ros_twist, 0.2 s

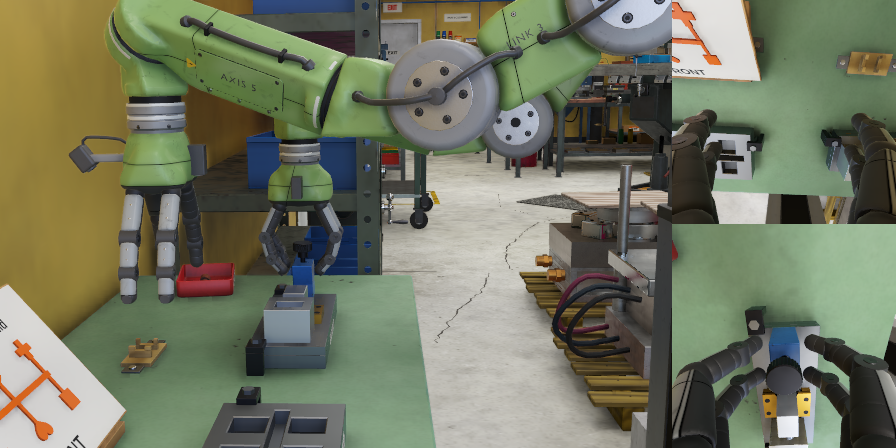R 407 -263 82, 0 0 -100, -100 5 0, 40, tips 19 -28 146, 18 28 147, -18 28 146, -18 -28 146. L 529 69 152, 0 0 -100, 0 -100 0, 126, tips 18 74 147, 18 -74 147, -18 -74 147, -18 74 147. Base. Camera 323 885 353, 3 -98 -18, -100 -3 -2

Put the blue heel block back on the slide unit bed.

right_twist: {linear: {x: 0.001, y: 0.000, z: -0.005}, angular: {x: 0.00, y: 0.00, z: 0.00}}
right_gripper: {position: 0.040}
right_thumb: {thumb_x: 0.000, thumb_y: 0.000, thumb_z: 0.000}
right_index: {index_x: 0.000, index_y: 0.000, index_z: 0.000}
right_middle: {middle_x: 0.000, middle_y: 0.000, middle_z: 0.000}
right_ring: {ring_x: 0.000, ring_y: 0.000, ring_z: 0.000}
left_twist: {linear: {x: 0.000, y: 0.000, z: 0.000}, angular: {x: 0.00, y: 0.00, z: 0.00}}
left_gripper: {position: 0.126}
left_thumb: {thumb_x: 0.000, thumb_y: 0.000, thumb_z: 0.000}
left_index: {index_x: 0.000, index_y: 0.000, index_z: 0.000}
left_middle: {middle_x: 0.000, middle_y: 0.000, middle_z: 0.000}
left_ring: {ring_x: 0.000, ring_y: 0.000, ring_z: 0.000}
cmd_vel: {linear: {x: 0.000, y: 0.000}, angular: {z: 0.00}}
